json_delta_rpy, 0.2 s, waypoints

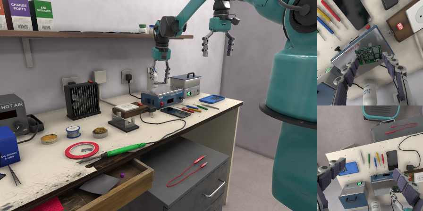R 574 -103 273, 0 0 -100, 14 99 0, 116. L 793 75 144, 16 -2 -99, 12 99 0, 64. Camera -146 590 347, 84 -46 -31, -48 -88 1

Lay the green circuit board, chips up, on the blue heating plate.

{"right": {"position": {"x": -0.1, "y": 0.1, "z": 0.0}}, "left": {"position": {"x": 24.8, "y": -34.7, "z": -20.9}, "rotation": {"roll": 0.0, "pitch": -0.6, "yaw": -3.0}, "grip": 0.53}}
